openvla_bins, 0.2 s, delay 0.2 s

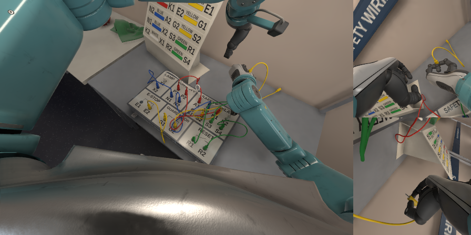R 292 -180 475, 83 -27 49, -48 -79 38, 1, tips 17 34 106, 19 57 107, 7 44 63. L 181 -218 399, -5 41 91, -57 74 -37, 11, tips 18 -29 106, 17 -66 107, 6 -43 74. Base. Camera 1354, 0 -44 -90

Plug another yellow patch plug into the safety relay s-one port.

114 125 118 141 132 101 0 128 128 128 128 128 128 128 128 128 132 128 127 128 130 130 29 128 128 128 128 128 128 128 128 128 128 128 128
